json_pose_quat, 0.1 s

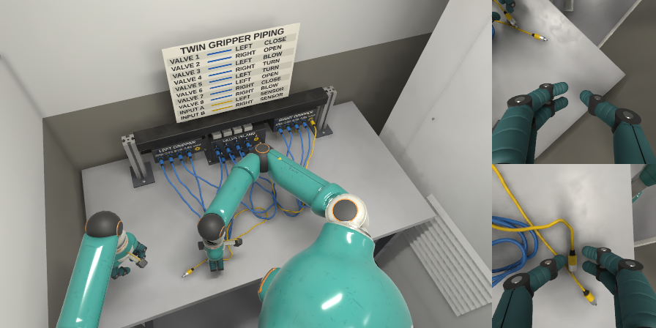R 367 -13 36, -1 -1 -100, -66 75 0, 21, tips 0 -19 145, 12 19 146, -12 19 146. L 504 175 202, 1 0 -100, 0 100 0, 15, tips 0 17 146, 12 -16 146, -12 -15 147. Base. Camera 86 278 1128, 31 -49 -82, -83 -56 2
{"right": {"position": [0.367, -0.013, 0.036], "rotation": [0.005, 0.355, -0.935, 0.003], "gripper": 0.021, "thumb": [0.000, -0.019, 0.145], "index": [0.012, 0.019, 0.146], "middle": [-0.012, 0.019, 0.146]}, "left": {"position": [0.504, 0.175, 0.202], "rotation": [0.004, -0.002, 1.000, 0.002], "gripper": 0.015, "thumb": [0.000, 0.017, 0.146], "index": [0.012, -0.016, 0.146], "middle": [-0.012, -0.015, 0.147]}, "base": [0.000, 0.000, 0.000]}

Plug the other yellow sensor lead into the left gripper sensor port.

{"right": {"position": [0.362, -0.020, 0.033], "rotation": [0.001, 0.347, -0.938, 0.005], "gripper": 0.013, "thumb": [0.000, -0.013, 0.143], "index": [0.012, 0.014, 0.145], "middle": [-0.012, 0.015, 0.145]}, "left": {"index": [0.012, -0.017, 0.147]}}
